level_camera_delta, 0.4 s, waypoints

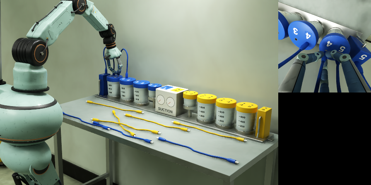R -123 505 2271, 25 97 4, -58 12 80, 7, tips 0 -10 144, 9 6 145, -13 7 146. Base. Camera 676, 0 27 96, 100 0 0

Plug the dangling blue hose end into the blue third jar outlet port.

R501513500500500500538t500534473i461476455m542476456 B500500500
